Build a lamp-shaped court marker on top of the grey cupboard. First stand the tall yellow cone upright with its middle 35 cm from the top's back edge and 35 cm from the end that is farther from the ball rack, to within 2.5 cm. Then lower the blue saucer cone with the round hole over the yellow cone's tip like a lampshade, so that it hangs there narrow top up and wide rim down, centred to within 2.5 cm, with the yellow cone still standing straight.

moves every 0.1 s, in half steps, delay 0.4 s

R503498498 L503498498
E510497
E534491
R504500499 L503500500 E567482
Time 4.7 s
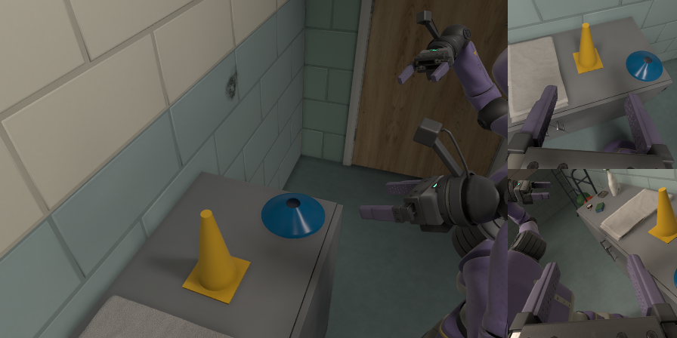C540 R580603445433519428437536569068e641636459 L535603353433550555568511572068e562625295

E599473
E621467
L504498498 E627465
E617468
E592475
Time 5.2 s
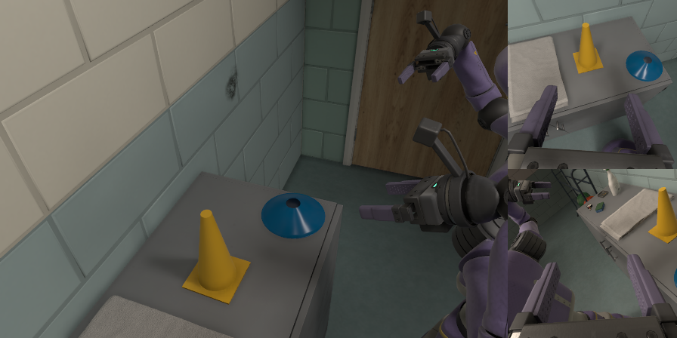C540 R580603445433519428437536569068e641636459 L535603353433550555568511572068e562625295

E556484
hold
hold
hold
hold
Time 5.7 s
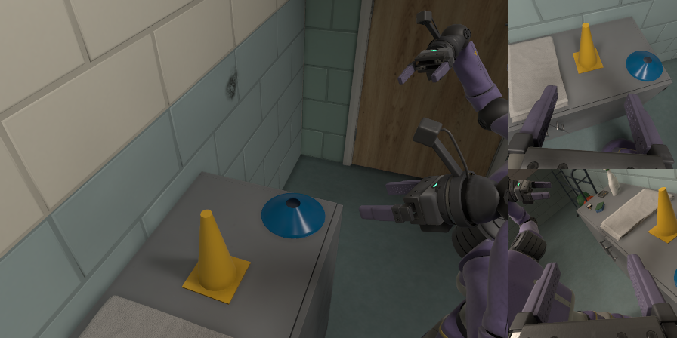C540 R580603445433520428437536569068e641636459 L535603353433550555568511572068e562625295

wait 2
E498501
E482503
E452506
E421509
E400511
E399512
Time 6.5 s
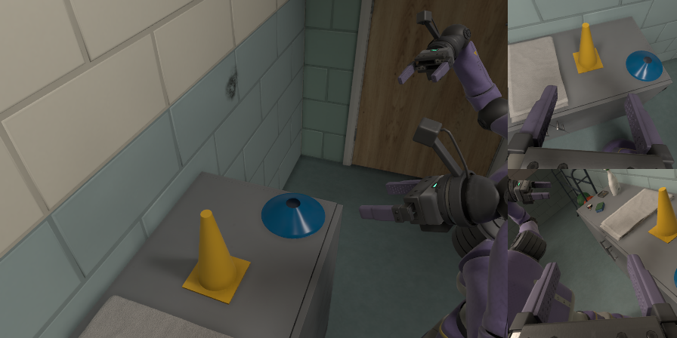C540 R580603445433520428437536569068e641636459 L535603353433550555568511572068e562625295

E419510
E451506
hold
hold
hold
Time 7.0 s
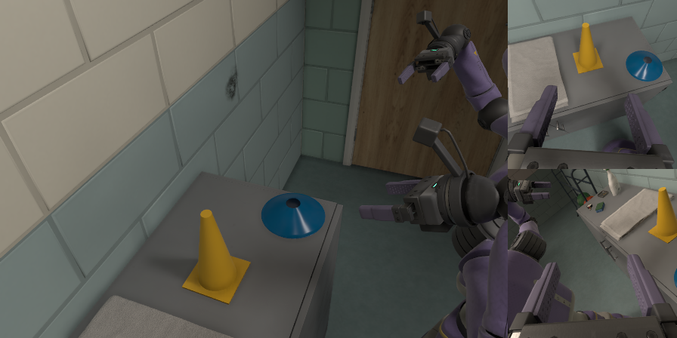C540 R580603445433519428437536569068e641636459 L535603353433550555568511572068e562625295

hold
hold
hold
R502500499 L504500499
R502508499e501508502 L504508499e504508499
R502522499e503520503 L502522499e509520497
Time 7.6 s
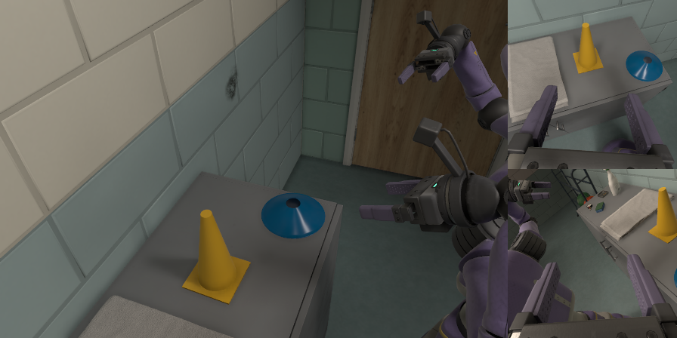C540 R580603445433520428437536569068e641636459 L535603353433550555568511572068e562625295

R504534499e503532503 L502534499e510532498
R504544500e508540504 L502544499e512542498
R503552501e508546504 L502550499e510548498
R502548499e503546503 L504546500e506546500
R504542499e501542504 L504542499e504540500
R504538499e501540504 L504538499e503538501
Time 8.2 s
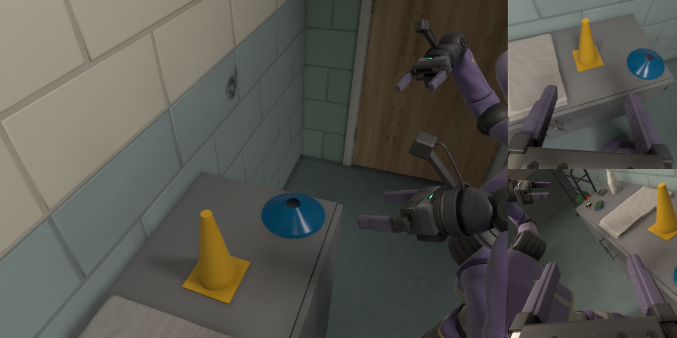C540 R580609445433519428437536569068e642640459 L535609353433550555568511572068e564630294

R504538499e500540504 L502538499e501538502
R502538499e500540504 L502538499e501538502
R502540499e500542504 L504540499e503540503
R503540497e500542504 L504540499e503540503
R503536497e500540504 L503538497e501538504
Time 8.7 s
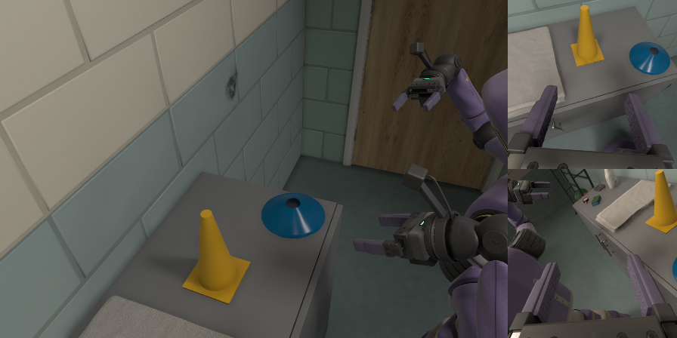C540 R580622446433519428437536569068e644652460 L535622353433550555568511572068e566643294

R504536499e500538504 L503538497e501538504
R504536499e500538504 L504536499e503536503
R504528499e498532507 L504526499e501528504
R504514499e498520505 L503514497
R503502497
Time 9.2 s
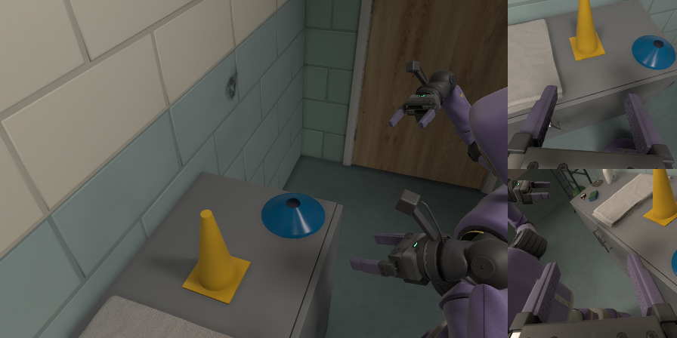C540 R579633446433519428437536569068e644664461 L535633353433550555568511572068e567654295

R503498497
hold
hold
hold
R492512501509500501460 L492502507499500498500
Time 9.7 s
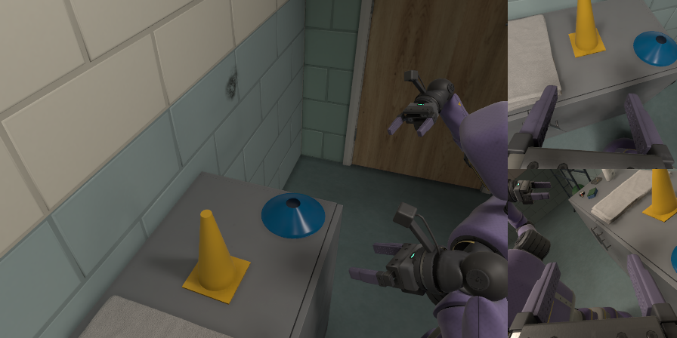C540 R580638445433520428437536569068e644670463 L535638353433550555568511572068e568661296

R482522502518500502460 L480506516499500496500
R472530504522500502460 L471508519497500497500
R468534505527500503466 L468510523496500495500
R463538505532500505500 L462512529497500492500
R460542506536500504500 L453514534497498492500
R458542507536500504500 L447514536495498493500
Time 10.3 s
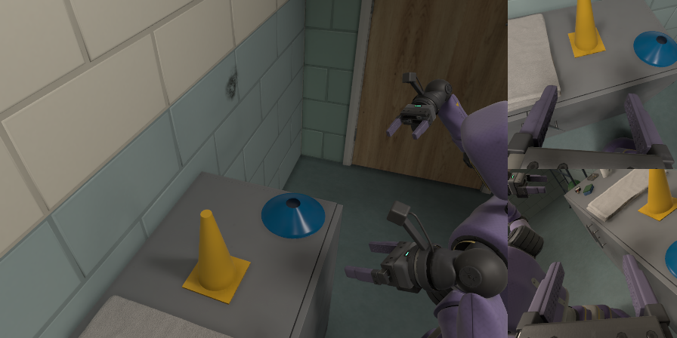C540 R577640446433524430437531571052e643670463 L533639355434551555568510572068e566660296

R459542509536500504500 L447514536495500491500
R459544509536502506500 L447514536495500491500
R459544509536502506500 L448514538495498493500
R460542508536500504500 L448514538495498493500
R460540508536500504500 L446514539495500493500
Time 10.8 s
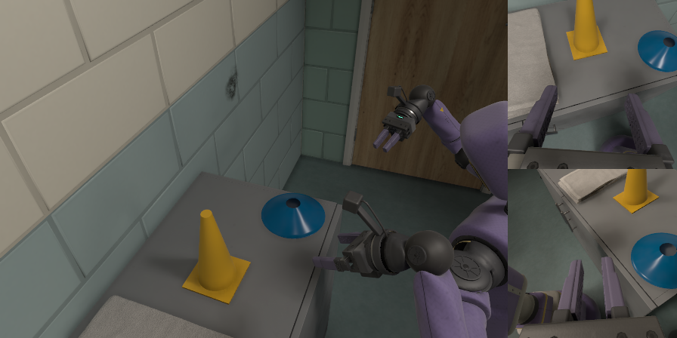C540 R566651448432541439435507576018e637670462 L520642363437558552569509572068e558654299

R459540511536500504500 L446514539495500493500
R459542511536500504500 L448514538497498491500
R459542509536502506500 L448514538497498491500
R459540509536502506500 L446514539495500493500
R459538511536500504500 L445514537495498493500
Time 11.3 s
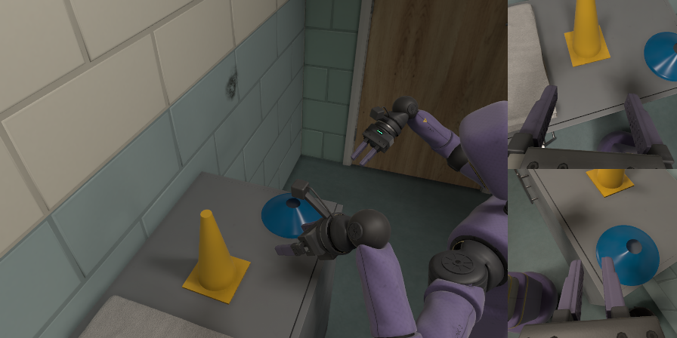C540 R554663450430556456436478574018e631670461 L505647374443566549569507572068e545649307

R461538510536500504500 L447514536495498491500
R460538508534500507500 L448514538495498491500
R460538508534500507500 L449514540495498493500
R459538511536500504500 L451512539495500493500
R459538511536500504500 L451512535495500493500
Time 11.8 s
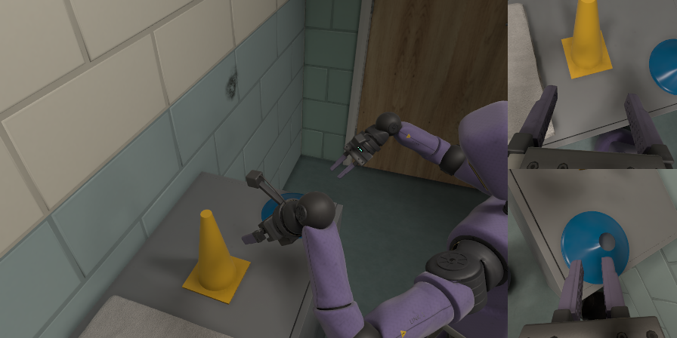C540 R541675453428565477437452561018e624671459 L489652385449573546569504572068e528656326

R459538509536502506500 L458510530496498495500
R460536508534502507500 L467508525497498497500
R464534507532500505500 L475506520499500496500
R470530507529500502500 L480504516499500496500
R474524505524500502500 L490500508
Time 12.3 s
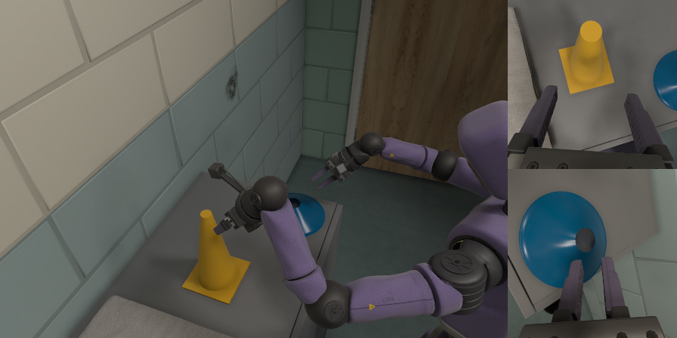C540 R528686457425566499439432541018e618673455 L474656396455579542569501572068e522658346

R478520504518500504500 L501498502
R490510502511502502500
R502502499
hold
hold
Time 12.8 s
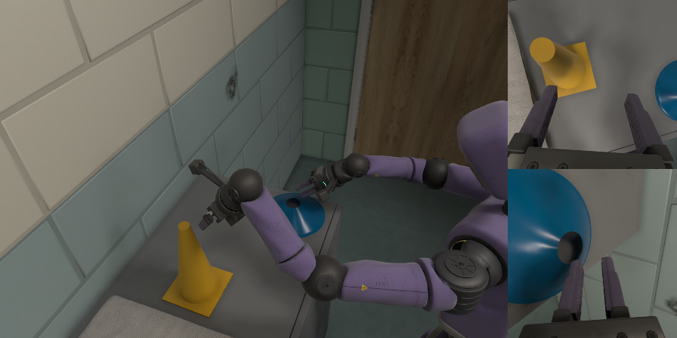C540 R518696459423561518442421519018e611675450 L466658401458582540569500573068e521655356

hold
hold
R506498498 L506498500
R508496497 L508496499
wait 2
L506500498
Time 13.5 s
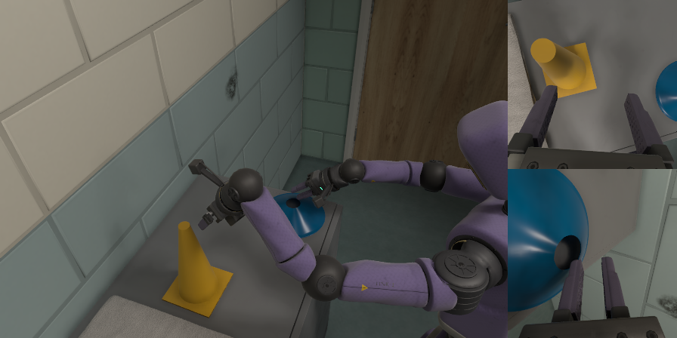C540 R516697459423560522442420516018e609675448 L466658401458582540569500573068e521655356

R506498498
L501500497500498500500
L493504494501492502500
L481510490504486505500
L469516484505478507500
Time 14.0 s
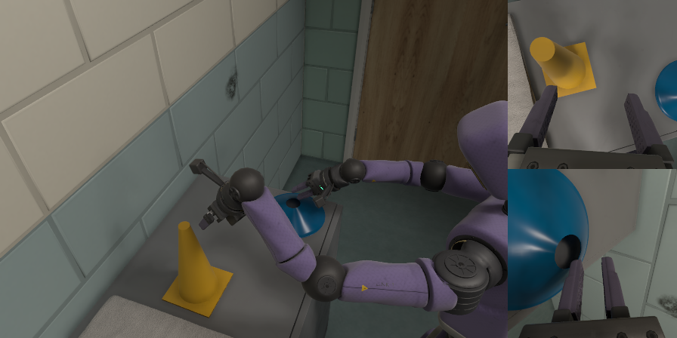C540 R516697459423560521443420516018e609675449 L467658401458582540569500573068e521655355

L459522481505472509500
L453528483506470511500
L453534489505474509500
L458540501504486505500
L466540511501494504500
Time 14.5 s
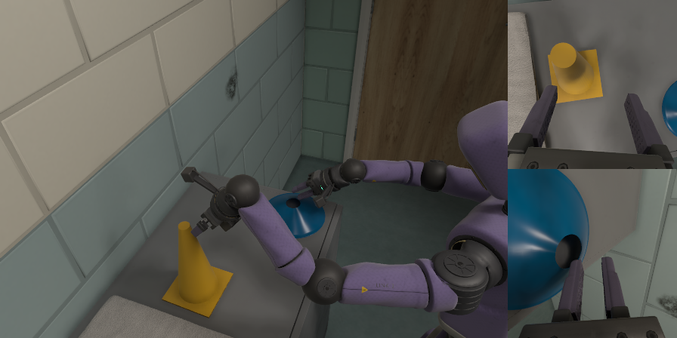C540 R516697459423560521443420516018e610675449 L460661398450579536558500581068e521656355

L475534513501498502500
L486526509
L497512503
hold
hold
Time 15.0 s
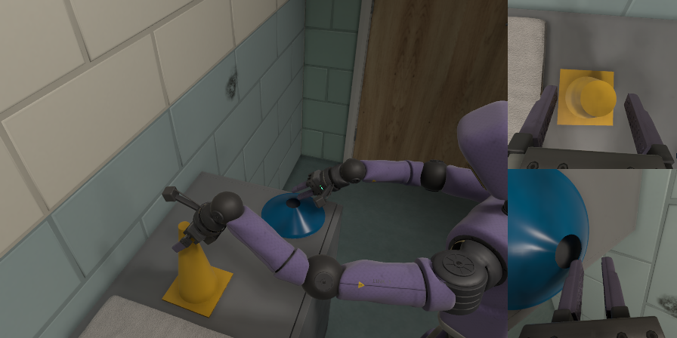C540 R516697459423560521443420516018e610675449 L447671398441575530545500589068e521658359

L510498498500500500492
hold
hold
L508498499500500500492
hold
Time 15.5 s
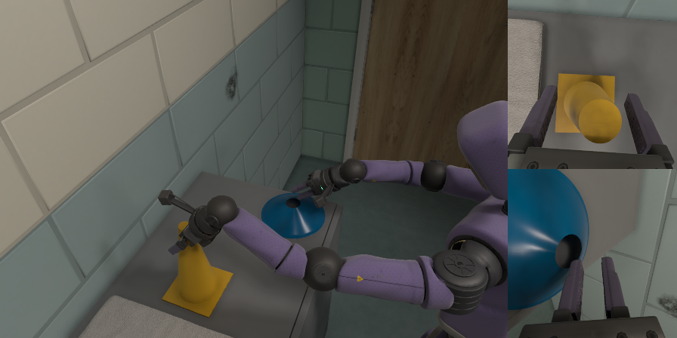C540 R516697459423560521443420516018e610675449 L445674399441575530545500589068e522657362

L510498498501500502492
hold
L508500497500500500492
hold
hold
